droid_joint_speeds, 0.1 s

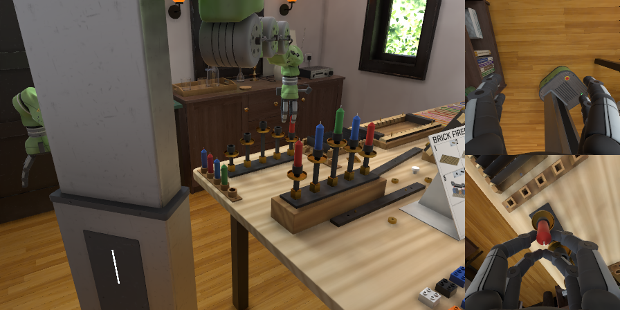R joints 4 88 -14 5 152 95 -49, 711 -246 175, -1 0 -100, -96 -28 1, 15, tips 18 -13 146, 18 18 146, -18 5 146, -18 -5 146. L joints 80 -43 62 93 59 -147 113, 128 464 100, 0 0 -100, 70 -71 0, 126, tips 18 74 147, 18 -74 147, -18 -74 147, -18 74 147. Torso joints 714. Base. Camera -651 -423 599, 88 27 -40, 29 -96 -2

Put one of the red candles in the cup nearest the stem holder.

[0.00, -0.06, 0.03, 0.09, -0.04, 0.08, 0.01, 1.00, 0.000, -0.082, 0.037, 0.000, 0.123, 0.060, 0.000, 0.124, 0.080, 0.000, -0.127, 0.083, 0.00, 0.00, 0.00, 0.00, 0.00, 0.00, 0.01, 0.00, 0.000, 0.000, 0.000, 0.000, 0.000, 0.000, 0.000, 0.000, 0.000, 0.000, 0.000, 0.000, -0.001, 0.000, 0.000, 0.00]
